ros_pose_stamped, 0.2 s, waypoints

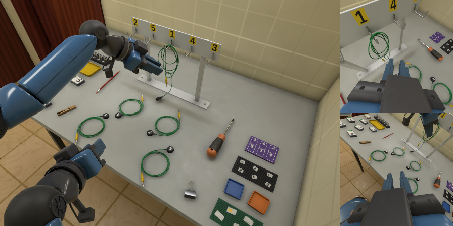R 375 96 974, 67 51 -54, 74 -51 43, 22. L 697 184 994, 67 -36 -65, -57 -81 -13, 18. Camera 269 -224 1424, 52 42 -74, 65 -76 2
right_pose: {position: {x: 0.3750, y: 0.0957, z: 0.9739}, orientation: {x: -0.727, y: -0.493, z: -0.477, w: 0.026}}
right_gripper: {position: 0.0220}
left_pose: {position: {x: 0.6969, y: 0.1843, z: 0.9944}, orientation: {x: 0.857, y: -0.303, z: 0.412, w: 0.067}}
left_gripper: {position: 0.0180}

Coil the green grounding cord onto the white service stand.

right_pose: {position: {x: 0.3754, y: 0.0958, z: 0.9737}, orientation: {x: -0.727, y: -0.493, z: -0.477, w: 0.026}}
left_pose: {position: {x: 0.7098, y: 0.1866, z: 0.9511}, orientation: {x: 0.883, y: -0.182, z: 0.430, w: 0.046}}
